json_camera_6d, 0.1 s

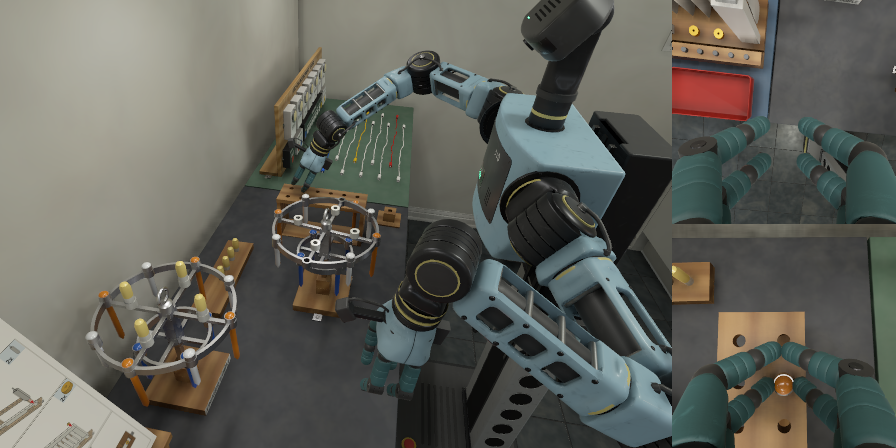R -112 -127 1275, -45 66 60, 17 -60 78, 0, tips 19 -9 128, 19 5 127, -19 15 130, -19 -16 131. L 60 203 561, -24 75 61, 7 -62 78, 23, tips 18 19 131, 19 -19 131, -19 -19 131, -19 20 131. Base. Camera 854, 4 -79 -61
{"right": {"position": [-0.112, -0.127, 1.275], "rotation": [-0.875, -0.454, -0.166, 0.166, -0.604, 0.780], "gripper": 0.000, "thumb": [0.019, -0.009, 0.128], "index": [0.019, 0.005, 0.127], "middle": [-0.019, 0.015, 0.130], "ring": [-0.019, -0.016, 0.131]}, "left": {"position": [0.060, 0.203, 0.561], "rotation": [-0.969, -0.229, -0.096, 0.069, -0.619, 0.783], "gripper": 0.023, "thumb": [0.018, 0.019, 0.131], "index": [0.019, -0.019, 0.131], "middle": [-0.019, -0.019, 0.131], "ring": [-0.019, 0.020, 0.131]}, "base": [0.000, 0.000, 0.000]}

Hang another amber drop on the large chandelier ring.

{"right": {"position": [-0.111, -0.145, 1.261], "rotation": [-0.875, -0.455, -0.166, 0.166, -0.604, 0.780], "gripper": 0.000, "thumb": [0.019, -0.009, 0.128], "index": [0.019, 0.004, 0.126], "middle": [-0.019, 0.004, 0.126], "ring": [-0.019, -0.004, 0.126]}, "left": {"position": [0.060, 0.203, 0.561], "rotation": [-0.969, -0.229, -0.096, 0.069, -0.619, 0.783], "gripper": 0.023, "thumb": [0.018, 0.020, 0.131], "index": [0.019, -0.019, 0.131], "middle": [-0.019, -0.020, 0.130], "ring": [-0.019, 0.020, 0.131]}, "base": [0.000, 0.000, 0.000]}
